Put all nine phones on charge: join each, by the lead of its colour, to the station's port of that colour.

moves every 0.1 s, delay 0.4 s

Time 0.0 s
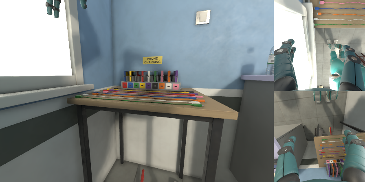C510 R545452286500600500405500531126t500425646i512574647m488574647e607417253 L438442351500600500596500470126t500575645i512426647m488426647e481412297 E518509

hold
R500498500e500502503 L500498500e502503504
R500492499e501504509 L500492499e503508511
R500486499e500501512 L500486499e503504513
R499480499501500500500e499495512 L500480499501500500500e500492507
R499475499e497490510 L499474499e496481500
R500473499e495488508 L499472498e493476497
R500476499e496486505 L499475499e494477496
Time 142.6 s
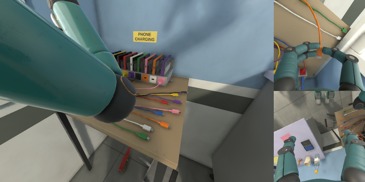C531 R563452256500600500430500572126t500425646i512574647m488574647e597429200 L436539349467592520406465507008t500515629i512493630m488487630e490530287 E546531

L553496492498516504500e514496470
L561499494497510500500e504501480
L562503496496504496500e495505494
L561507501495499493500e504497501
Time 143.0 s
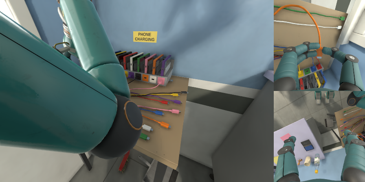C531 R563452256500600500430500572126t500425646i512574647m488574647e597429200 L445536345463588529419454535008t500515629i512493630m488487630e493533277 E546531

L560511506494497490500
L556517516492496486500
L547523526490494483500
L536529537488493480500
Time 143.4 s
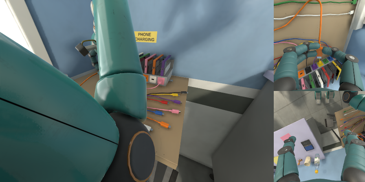C531 R563452256500600500430500572126t500425646i512574647m488574647e597429200 L470535342467589532426455550008t500515629i512493630m488487630e495533268 E546531

L525531543488494479500
L517526538491495483500
L512519528495496489500
L508514521498498494500
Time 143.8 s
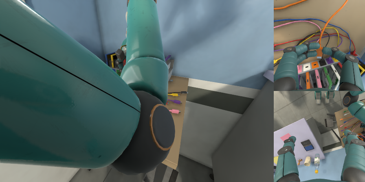C531 R563452256500600500430500572126t500425646i512574647m488574647e597429200 L497544351486598516415480549008t500515629i512493630m488487630e502524279 E546531

L506511516500499497500
L504508511
L502504507
L501502503
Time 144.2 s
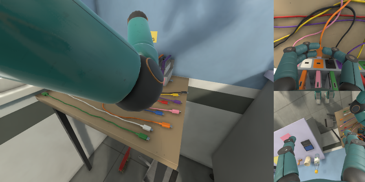C531 R563452256500600500430500572126t500425646i512574647m488574647e597429200 L504554364505600504411502545008t500515629i512493630m488487630e500519290 E546531

hold
hold
L501500502499500501500
L503499504498501503500
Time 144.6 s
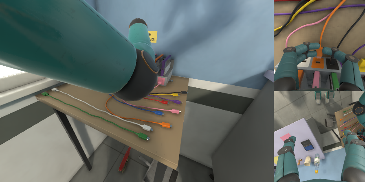C531 R563452256500600500430500572126t500425646i512574647m488574647e597429200 L506558369507600504410505544008t500515629i512493630m488487630e499518294 E546531

L505498508497501505500
L507499510496501506500e501484517
L506500509498501505500
L505500506
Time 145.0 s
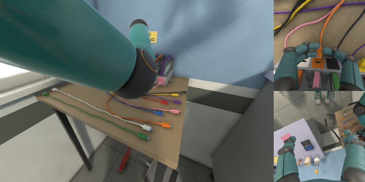C531 R563452256500600500430500572126t500425646i512574647m488574647e597429200 L507558370506600503410504544008t500515629i512493630m488487630e499518295 E546531

L503501505502500500500
L502500504503500498500
L502501503503500498500i500511494m500511494
L502501504
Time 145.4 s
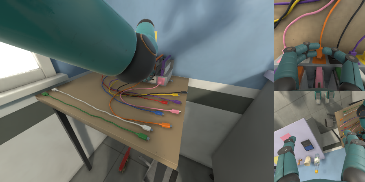C531 R563452256500600500430500572126t500425646i512574647m488574647e597429200 L509558374498600499411499545008t500515629i512493630m488487630e499512301 E546531

L502501503501500499500
hold
hold
L502501504502500499500
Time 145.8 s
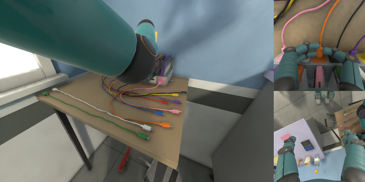C531 R563452256500600500430500572126t500425646i512574647m488574647e598429200 L510558375500600502411499545008t500515629i512493630m488488630e499513301 E546531

L503501506503500498500
L503501507503501498500
L504502508503501498500
L504502508503501498500
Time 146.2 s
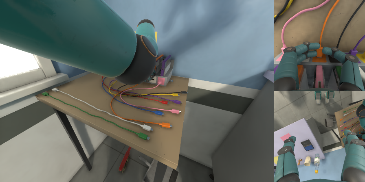C531 R563452256500600500430500572126t500425646i512574647m488574647e598429200 L510558375500600503411499545008t500515629i512493630m488488630e499513301 E546531

L504503508503501498500
L503503508502500498500
hold
hold
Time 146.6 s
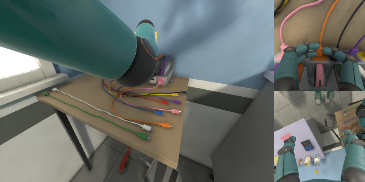C531 R563452256500600500430500572126t500425646i512574647m488574647e598429201 L510558376502600507411498545007t500515629i512493630m488488631e499514300 E546531

L502502504
L501501502t500491495i500505497m500507496
L500500501499500500500t500500499i500494500m500498499
L500500500t500506501i500487501m500493500
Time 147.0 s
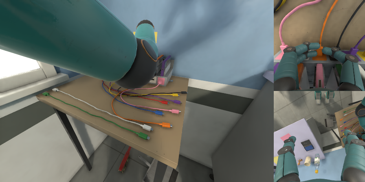C531 R563452256500600500430500572126t500425646i512574647m488574647e598429201 L511558377502600509410498544007t500515629i512493630m488488631e499515299 E546531

L500500500t500507501i500486501m500492500
L500500499t500507501i500487501
L498498497t500505500i500495500m500497500
L496495494i500499500
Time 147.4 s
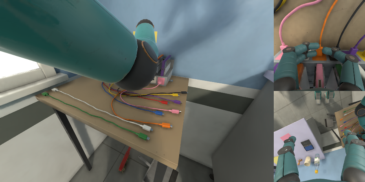C531 R563452256500600500430500572126t500425646i512574647m488574647e597429200 L510558376502600509410498544010t500516629i512491630m488486631e499515298 E546531

L493490487t500500499
L487487480500499500500m500499500
L472488479500491500500t500499500e504508483
L457492481499483501500e508501486
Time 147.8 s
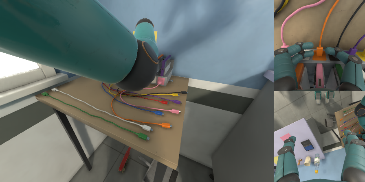C531 R563452256500600500430500572126t500425646i512574647m488574647e597429200 L510557375503600509410498544027t500523630i512478631m488479631e499515298 E546531

L448495486499478501500e513491492
L445498491499475501500e515482499
L444499492498473502500e511481507
L444499493498473502500e504485513
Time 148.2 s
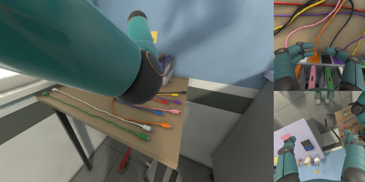C531 R563452256500600500430500572126t500425646i512574647m488574647e597429200 L500552367502600510407498536027t500523629i512479631m488479631e501518292 E546531

L443500494499473502500e498489518
L444499494499473501500e494489521
L444499494499473501500e488493524
L444499494499473502500e482499525
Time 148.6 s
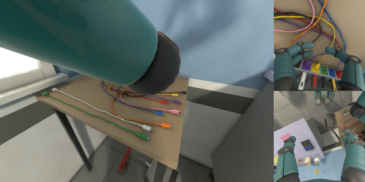C531 R563452256500600500430500572126t500425646i512574647m488574647e597429200 L476551362498600508400498498027t500523630i512479631m488479631e506513291 E546531

L444500494499474502500e480498527
L444499494499474501500e480490531
L444499494499473501500e475490531
L445501494499474501500e469497528
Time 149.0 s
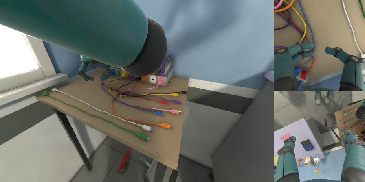C531 R563452256500600500430500572126t500425646i512574647m488574647e597429200 L451550359494600505409497458027t500523630i512479631m488478631e503508300 E546531

L446503496499475501500
L450506497499478501500
L462510500500485501500
L475513502500492501500
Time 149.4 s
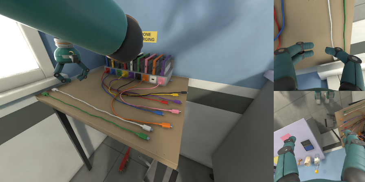C531 R563452256500600500430500572126t500425646i512574647m488574647e597429200 L426550356492600500434495425027t500523630i512479631m488478631e493506313 E546531

L486512502500496501500
L493509502
hold
L500501501
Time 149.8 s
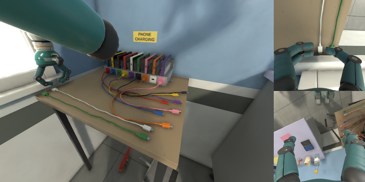C531 R563452256500600500430500572126t500425646i512574647m488574647e598429200 L405554355491600497459493409027t500523630i512479631m488478631e476507323 E546531

hold
hold
L500500500e501495502
Le506479509
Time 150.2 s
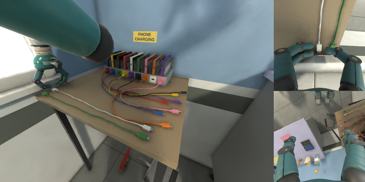C531 R563452256500600500430500572126t500425646i512574647m488574647e597429200 L403557356491600497460493409027t500523630i512479631m488478631e474508323 E546531

Le509462515
Le508454517
L501499501e504452516
Le499452514
L500499500500501500500e494451513
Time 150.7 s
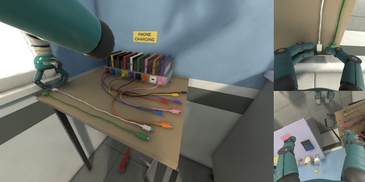C531 R563452256500600500430500572126t500425646i512574647m488574647e597429200 L403557356491600497460493409027t500523630i512479631m488478631e476504324 E546531

L500500500e489451511
Le485453508
L501499501e480454506
Le477457504
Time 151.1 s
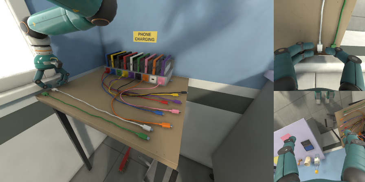C531 R563452256500600500430500572126t500425646i512574647m488574647e597429200 L403557356491600497460493409027t500523630i512479631m488478631e477483331 E546531

L500499500e474461502
L500499501e471464500
Le470468499
Le473475498
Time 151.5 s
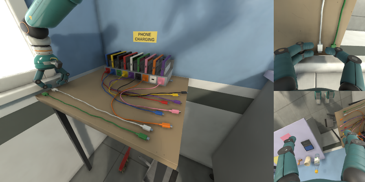C531 R563452256500600500430500572126t500425646i512574647m488574647e597429200 L403557356491600497459493409027t500523630i512479631m488478631e470462335 E546531

hold
L500499501
hold
L500500500
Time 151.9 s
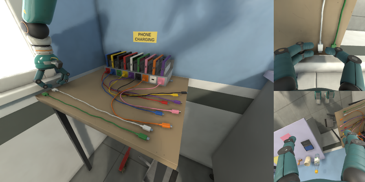C531 R563452256500600500430500572126t500425646i512574647m488574647e597429200 L403557356491600496459493409027t500523630i512479631m488478631e458446336 E546531

hold
L499502499503498499500t500499499i500501499m500501499
L496505498506496498500t500495498i500504498m500504498
L495508497506496498500t500498499i500502499m500502499e489501501
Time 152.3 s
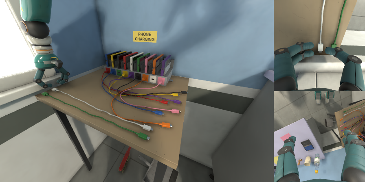C531 R563452256500600500430500572126t500425646i512574647m488574647e597429200 L403557356491600496459493409027t500523630i512479631m488478631e454443335 E546531

L498511497t500495498i500504499m500504499e508516504
L500510499t500502501i500499501m500499501e516522505
L501508500t500498500i500502500m500502500e511516503
L501506501t500502501i500498501m500499501e506511502
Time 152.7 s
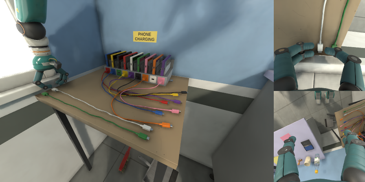C531 R563452256500600500430500572126t500425646i512574647m488574647e597429200 L402558355493600502463499407023t500520628i512481629m488480630e450441335 E546531

L502503504t500501501i500499501m500499501e505507501
L502502506e505507501
L502502506e505507500
L503502506e504507500
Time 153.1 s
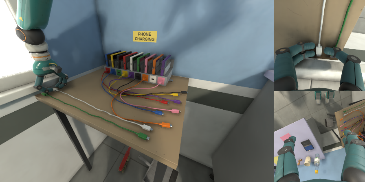C531 R563452256500600500430500572126t500425646i512574647m488574647e597429200 L402562355493600503464500407020t500519628i512482630m488482630e454448337 E546531

L502503505e503506501
L500503502e502505501
hold
hold
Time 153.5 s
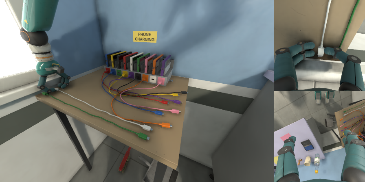C531 R563452256500600500430500572126t500425646i512574647m488574647e597429200 L403563357493600503464500407023t500520629i512481631m488481631e457452337 E546531

hold
hold
L500501500
L500502500t500495500i500504500m500504500
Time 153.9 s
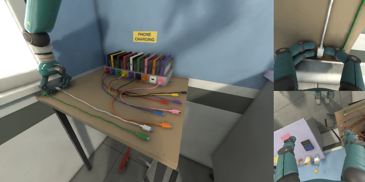C531 R563452256500600500430500572126t500425646i512574647m488574647e597429200 L403564358493600503464500407023t500521629i512481630m488481631e458453337 E546531

Lm500505500
Lt500495500i500504501m500505500
Lt500497500i500504501m500505500
Lt500502500i500504501m500500499
Li500504501m500499500
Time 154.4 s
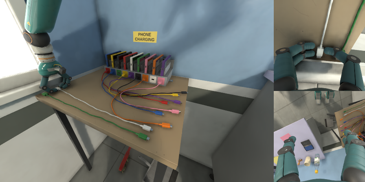C531 R563452256500600500430500572126t500425646i512574647m488574647e597429200 L403564358493600503464500407019t500518629i512483630m488482631e458454337 E546531

Li500504500
Li500504501
Li500504501
Li500504501
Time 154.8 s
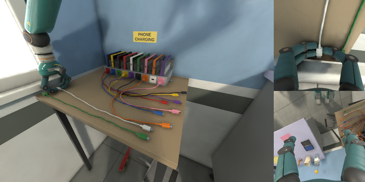C531 R563452256500600500430500572126t500425646i512574647m488574647e597429200 L403564358493600503464500407013t500516629i512488630m488485631e458454337 E546531

Li500504501
Lt500497499i500501500m500502499
Lt500491497i500504498m500507497
Lt500487494i500507495m500510495
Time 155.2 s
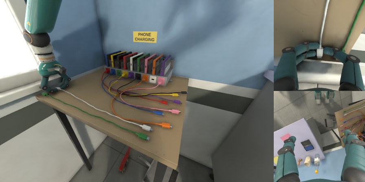C531 R563452256500600500430500572126t500425646i512574647m488574647e597429200 L403564358493600503464500407013t500518629i512492630m488484631e458454337 E546531

Lt500487493i500509495m500510495
Lm500510495
Lt500488493
hold
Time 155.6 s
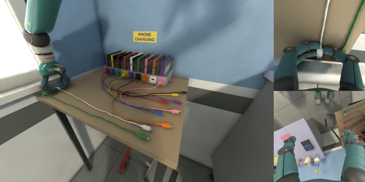C531 R563452256500600500430500572126t500425646i512574647m488574647e597429200 L403564358493600503464500407009t500516629i512493630m488486630e458454337 E546531

Li500510495
L500500500
L501499499e506503500
L503496499e510503499
L506490498500504500500e515500497
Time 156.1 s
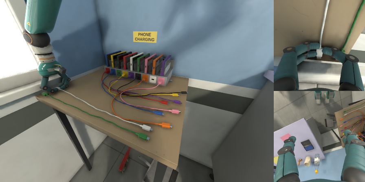C531 R563452256500600500430500572126t500425646i512574647m488574647e597429200 L403564358493600503464500407008t500515629i512493629m488487630e458454337 E546531

L508483497500509500500e519497496
L510477497500516500500e522493494
L513473497499523501500
L516475496499525504500
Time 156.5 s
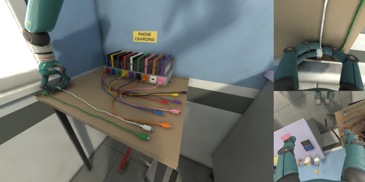C531 R563452256500600500430500572126t500425646i512574647m488574647e597429200 L404563358493600503463500407008t500515629i512493630m488487630e460454337 E546531

L518481493498525506500
L521484493498525508500
L523487492498524510500
L524489491497524511500e537491478
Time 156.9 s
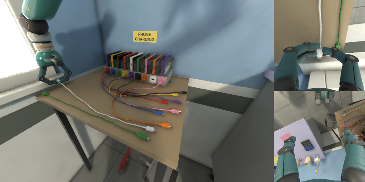C531 R563452256500600500430500572126t500425646i512574647m488574647e597429200 L410552357493600505439499421008t500515629i512493630m488487630e469450334 E546531

L523490491497524511500
L523490491498524511500e538498472
L523490491498523511500e544511467
L524490491497523512500e548522462
